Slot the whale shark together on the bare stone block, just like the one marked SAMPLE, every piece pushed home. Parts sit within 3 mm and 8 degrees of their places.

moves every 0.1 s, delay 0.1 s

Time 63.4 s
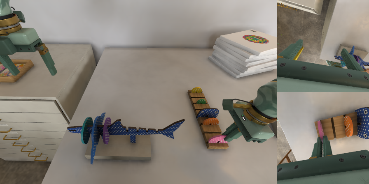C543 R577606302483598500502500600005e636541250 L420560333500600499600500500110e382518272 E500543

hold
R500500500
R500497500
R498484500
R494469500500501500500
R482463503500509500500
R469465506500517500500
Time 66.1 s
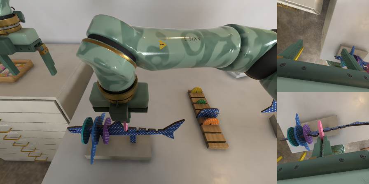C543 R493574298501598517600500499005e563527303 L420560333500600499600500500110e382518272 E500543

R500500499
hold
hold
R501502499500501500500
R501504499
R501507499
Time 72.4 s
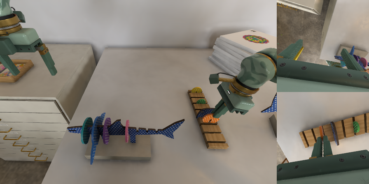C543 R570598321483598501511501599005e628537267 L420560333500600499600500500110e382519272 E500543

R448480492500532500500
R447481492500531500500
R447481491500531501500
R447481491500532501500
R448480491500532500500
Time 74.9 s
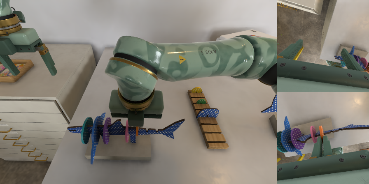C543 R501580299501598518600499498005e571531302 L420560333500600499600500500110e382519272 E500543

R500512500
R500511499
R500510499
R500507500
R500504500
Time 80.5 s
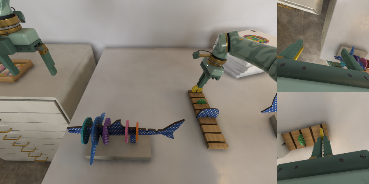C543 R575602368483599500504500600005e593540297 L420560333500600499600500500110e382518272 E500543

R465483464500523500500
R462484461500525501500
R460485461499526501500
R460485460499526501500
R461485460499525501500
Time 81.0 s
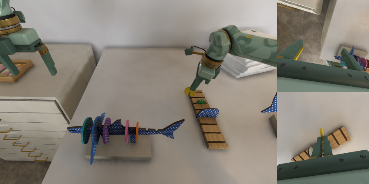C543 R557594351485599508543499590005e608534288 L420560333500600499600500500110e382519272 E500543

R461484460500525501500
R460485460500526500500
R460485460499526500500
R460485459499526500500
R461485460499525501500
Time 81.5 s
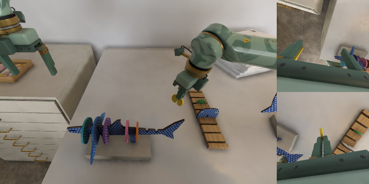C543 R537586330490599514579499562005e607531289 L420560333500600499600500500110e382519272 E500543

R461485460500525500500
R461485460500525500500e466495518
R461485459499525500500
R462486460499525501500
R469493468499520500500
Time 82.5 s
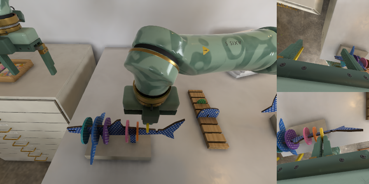C543 R508577299501599517600499498005e579527301 L420560332500600499600500500110e382518272 E500543

R500503500
R500506500
R501508500
R501508499
R500511499
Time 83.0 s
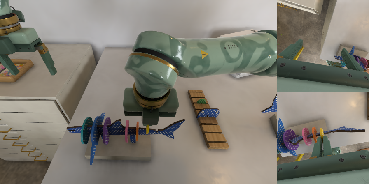C543 R508579299501599517600499498005e579528301 L420560332500600499600500500110e382518272 E500543

R500513499
R500514500
R500514500
R500511499
R500507499
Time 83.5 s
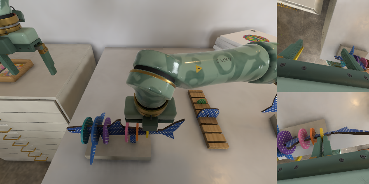C543 R508586299501599517600499498005e579532301 L420560333500600499600500500110e382518272 E500543

hold
R500501500
hold
hold
R500501499500500500510
R500500499
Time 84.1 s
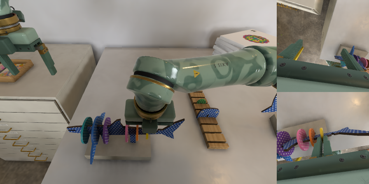C543 R508587299501599517600499498005e579534301 L420560333500600499600500500110e382518272 E500543

hold
R501496500
R503486502500498500500
R508477506500495500500
R522483516501486500500
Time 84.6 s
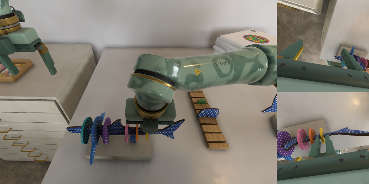C543 R509585299501599517600499499015e580532301 L420560332500600499600500500110e382518272 E500543

R535498526500477500503
R543507532500472500500
R544509534500471500500
R544509533501470500500
R544509532501471500500
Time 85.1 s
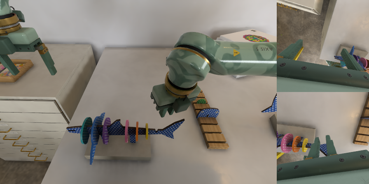C543 R525584313494599516593500538018e600530293 L420559332500600499600500500110e382518272 E500543

R545509533500471499500
R544509533500471499503
R543508532501471499500
R544509532501470500500
R544509532501470500500
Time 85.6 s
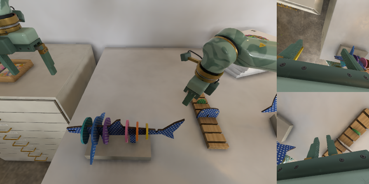C543 R548589330487599511561500579021e615532283 L420560332500600499600500500110e382518272 E500543

R544509531500471499500
R544508531501471499500
R542509530501472499500
R531512523501479500500
R519514514500486500500
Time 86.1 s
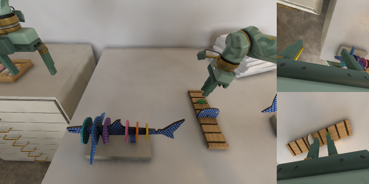C543 R571594347483599503514499599021e615533282 L420559333500600500600500500110e382518272 E500543

R509510506500493499500
hold
R500500500
hold
R500501500501500500497
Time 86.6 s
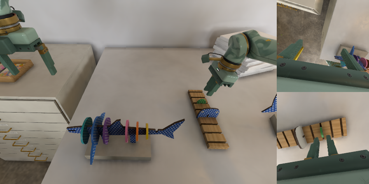C543 R576598351483599501501500600021e613535284 L420559333500600499600500500110e382518272 E500543

R499510498500500500497
R498520496499501500500
R498525497
R500524498
R500517499
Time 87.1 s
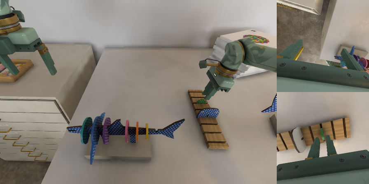C543 R575605350483599500502500600018e613538284 L420560333500600499600500500110e382518272 E500543

R500507500501500500482
hold
hold
hold
hold
R500499499
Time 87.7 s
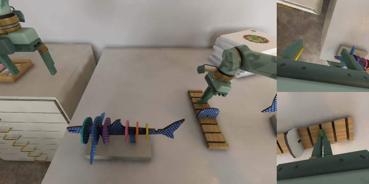C543 R575609350483599501502500600005e613541284 L420560333500600499600500500110e382518272 E500543

R500496499
R498485498500501500500
R493473495500504500500
R479472486500515500500
R466476478500526500500
R459480473500531501500
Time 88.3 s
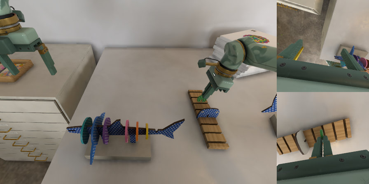C543 R572601347483599503511499599005e615537283 L420559333500600499600500500110e382518272 E500543

R457481471499532501500
R456481471499532501500
R457481471499532500500
R457482471500532500500
R456482471500532501500
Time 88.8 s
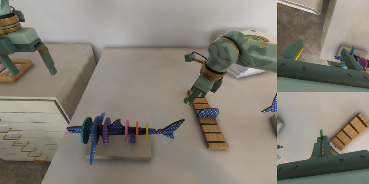C543 R550591333487599511563499578005e614533283 L420560333500600499600500500110e382518272 E500543

R456481470500532501500
R457481470499532501500
R457482470499532500500
R458483469499532500500
R464488466500528500500
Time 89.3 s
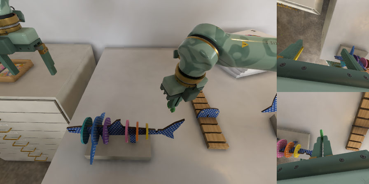C543 R528581318495599516595499531005e601529292 L420559333500600499600500500110e382518272 E500543

R472493463500522501500
R483500465499513501500
R493504470
R498504482
R500501494500500500500
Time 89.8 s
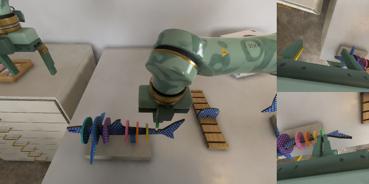C543 R516579301501599517600500498005e587528298 L420560333500600499600500500110e382518272 E500543

hold
hold
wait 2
R501503499
R501506498500500499500
R501509499
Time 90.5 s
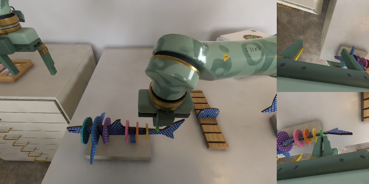C543 R516580299501599517600500498005e587528299 L420560333500600499600500500110e382518272 E500543

R501509499
R500510499
R500510499
R500511500
R500510500
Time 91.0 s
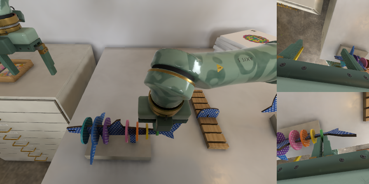C543 R516585299502599517600499498005e587531299 L420559333500600499600500500110e382518272 E500543

R500509499
R500506499
R500504499
hold
R500501500
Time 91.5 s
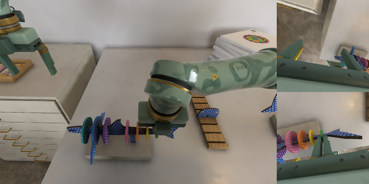C543 R516589299502599517600499498005e587533299 L420559333500600499600500500110e382518272 E500543

hold
R500501500500500500510
R500500499500500500507
hold
hold
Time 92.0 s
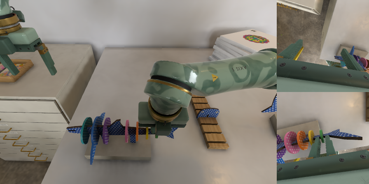C543 R516589299502599517600499498014e587534299 L420560333500600499600500500110e382518272 E500543

R500496500500500500504 L503499500502501500496
R503484499 L515497502509507502500
R508471497 L528495504517515505492
R523466493 L535497505525522506500
R537468490 L537500506530526506494
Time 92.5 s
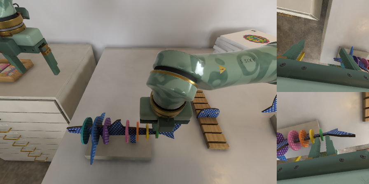C543 R518583298502599517600499498016e588530298 L426559333498599512599504490100e382519272 E500543

R545470488 L538501507532529504500
R547472487 L540501507531530503494
R547472487 L541501506530531502500
R544472488 L543501505530532501493
R536475490 L544501503530533500500
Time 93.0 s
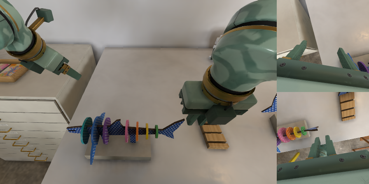C543 R539567293501598517600499498016e610522285 L446559337510579560583527451088e378530270 E500543

R526481492 L545501501529533500493
R514489496 L545501501529533501500
L545501500529533502494
L545502498529533503500e503521500
L544502497530532505494e505516504
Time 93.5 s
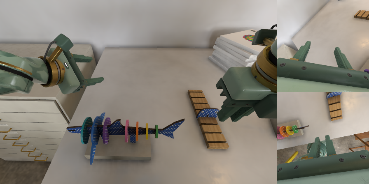C543 R550559290501598517600499498016e620519274 L469560338550543575546560434068e376544267 E500543

L542502496531531507500
R501500499 L540503496530530508495
L537504496530529510500
L536504496531528511495
L534505495532528512500
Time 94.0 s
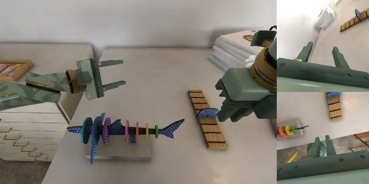C543 R551560290502599517600498498016e620519274 L491561337583517553505592462057e381548274 E500543

L532506495532527514495
L530506495531525515500
L530507495531525516495
L529507496531525517500
L528507496531524518496
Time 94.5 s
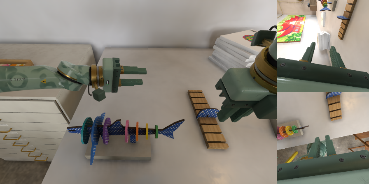C543 R551560290502599517600498498016e620519274 L508564334597519518477595523042e395535288 E500543

L527508496530524519500
L527509496530524520495
L527509497529523521500
L527509498529523522494
L527510499528523523500
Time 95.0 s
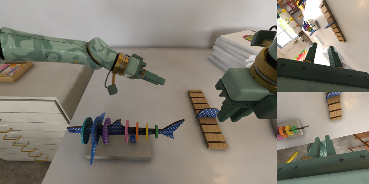C543 R551560290502599517600498498016e620519274 L522569332587548494474557578033e417519296 E500543

L528513500527522524496
L529518500525520524500
L531524501522517522500
L532531500516512516500
L529533500509506509500
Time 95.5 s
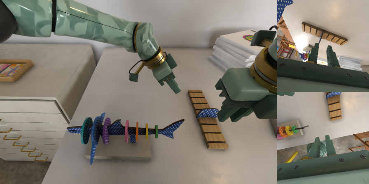C543 R551560290502599517600498498016e620519274 L539579333555584497499504600023e455508295 E500543

L517523499504502504500e522516501
L506509499
hold
L500499499
B500499500
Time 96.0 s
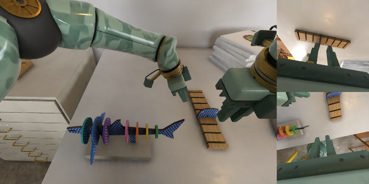C543 R551560290502599517600498498016e620519274 L545587332549587500502499600023e461512296 E500543

B500493500
B499482500
B498471499
B498462499
B498458499
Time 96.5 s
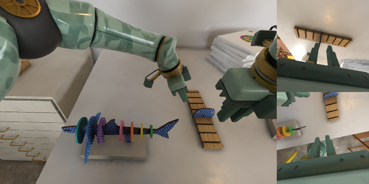C543 R551560290502599517600498498016e623519274 L545587332550587500502499600023e464512296 E500543

B498458500
B498464500
B499472499
B500484499
hold
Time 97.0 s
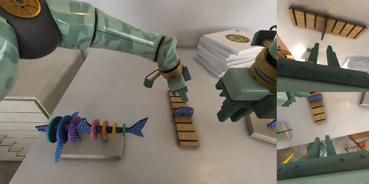C543 R550560290502599517600499498016e620519274 L545587332550587500502499600023e460512296 E500543

hold
hold
hold
hold
hold
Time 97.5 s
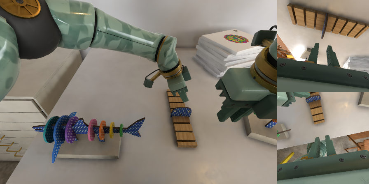C543 R551560290502599517600498498016e620519274 L545587332550587500502499600023e461512296 E500543

hold
hold
hold
L498508498499500500497
L496517497499500500495e494513507
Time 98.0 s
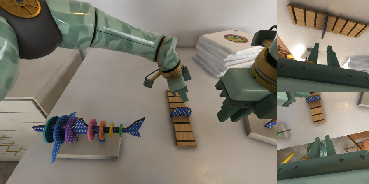C543 R551560290502599517600498498016e620519274 L545587332550587500502499600023e461512296 E500543

L496526498499500500500
L498530499
L499529500
L500522500
L500513500e498513503
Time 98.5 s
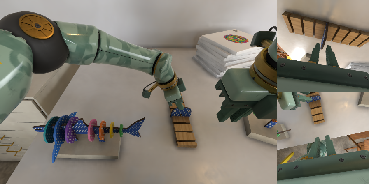C543 R551560290502599517600498498016e620519274 L544600332550587498502501600018e460521298 E500543

L500506499500500500482
hold
hold
hold
hold
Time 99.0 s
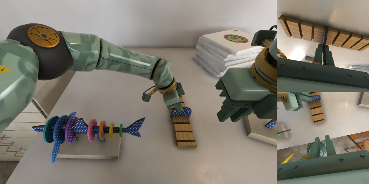C543 R551560290502599517600498498016e620519274 L544604332550587498502501600005e460525299 E500543

L500499500
L500496500
L500483499
L499469499
L494456498
L490452496498499499500
L485459495492497493500
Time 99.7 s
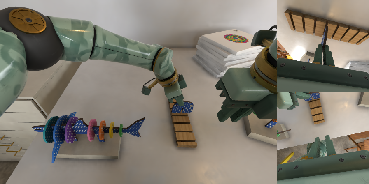C543 R551560290502599517600499498016e620519274 L543592332550587499502500600005e457517298 E500543

L483470493486494488500
L479479492482492485500
L477484491481492485500
L475488491481493485500
L474491491481493485500
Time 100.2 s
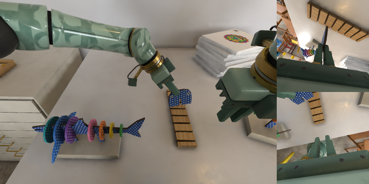C543 R551560290502599517600499498016e620519274 L534577328566574487493524597005e438516299 E500543

L472493491480492484500
L471494491480492484500
L470494491481493485500
L469493491482493485500e458529487
L467492491482493484500e459528483
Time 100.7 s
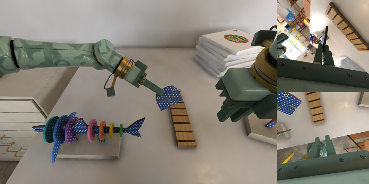C543 R551560290502599517600499498016e620519274 L520573324585547477491557582005e414530297 E500543

L464492491482493484500
L460492491483493483500
L456492490483492483500
L452491490484491484500
L448490489485491486500
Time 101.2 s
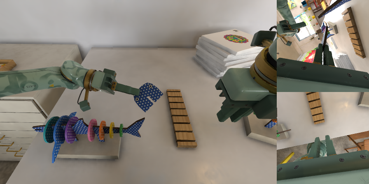C543 R551560290502599517600499498016e620519274 L498568319598510482502582557005e388547281 E500543

L446491489487492487500e463509457
L446492489488492489500e467502457
L446493489490492492500e470497455
L446493489492492495500e474493454
L445494489493491498500e477488453
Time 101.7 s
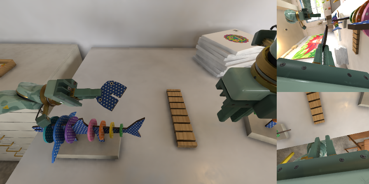C543 R551559290502599517600499498016e620519274 L472564314599490497510591541005e373548262 E500543

L445495489493491501500
L445496489493492505500
L446497490493493508500
L446498490492492510500
L444498490491491510500
